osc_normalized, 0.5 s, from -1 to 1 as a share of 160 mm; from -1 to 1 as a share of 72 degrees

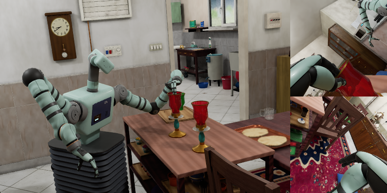R 353 -436 84, -9 1 -100, 100 1 -9, 81, tips 13 -10 103, 18 89 104, 3 90 105. L 461 324 258, 24 -59 -77, -22 75 -63, 0, tips 13 -36 104, 17 -45 105, 4 -45 106. Base. Camera 1194 -1358 683, -48 85 -23, 88 47 -9

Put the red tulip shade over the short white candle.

[0.000, 0.000, 0.000, 0.000, 0.000, 0.000, -1.00, 0.000, 0.000, 0.000, 0.000, 0.000, 0.000, 0.000, 0.000, 0.000, 0.002, -0.004, -0.044, 0.000, 0.000, 0.000, 1.00, 0.000, 0.000, 0.000, -0.006, 0.001, -0.005, 0.000, 0.000, 0.000, 0.000, 0.000, 0.000]
